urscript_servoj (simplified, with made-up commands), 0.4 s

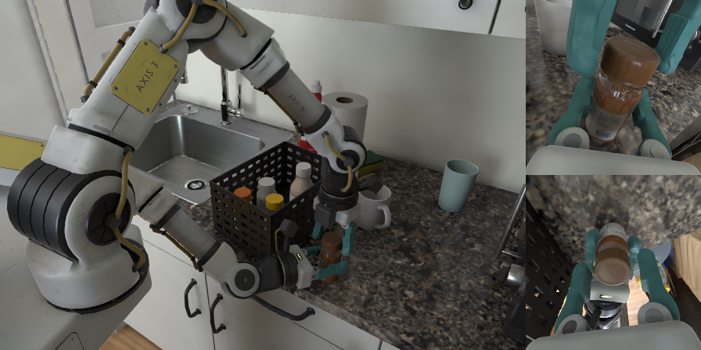R joints 5 44 -38 108 39 42 136, 382 -418 102, 0 0 -100, -37 -93 0, 52. L joints -48 104 49 44 -7 -52 136, 386 -422 50, 70 -71 -9, -71 -70 0, 40. Torso joints 796. Camera -176 -520 600, 77 34 -54, 40 -92 -1
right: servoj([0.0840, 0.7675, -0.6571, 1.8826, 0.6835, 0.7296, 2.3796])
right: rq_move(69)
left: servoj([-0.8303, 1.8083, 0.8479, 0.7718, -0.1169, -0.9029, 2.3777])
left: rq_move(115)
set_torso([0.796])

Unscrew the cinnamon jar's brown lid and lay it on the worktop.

right: servoj([0.0864, 0.7698, -0.6568, 1.8797, 0.6828, 0.7332, 2.3790])
right: rq_move(201)
left: servoj([-0.8317, 1.8097, 0.8474, 0.7689, -0.1177, -0.9026, 2.3786])
left: rq_move(149)
